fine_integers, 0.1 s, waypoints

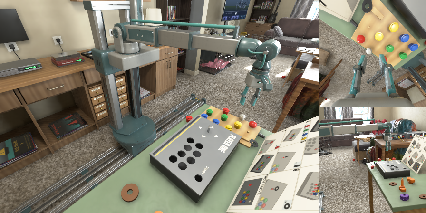R 885 38 133, 0 0 -100, -77 -64 0, 34. Base. Camera 1004 -672 513, -57 60 -57, 72 69 1
88541,3803,13313,28453,-13281,-60,3373,0,0,0

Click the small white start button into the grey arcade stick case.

88569,3942,12413,28569,-13091,70,3373,2,66,1
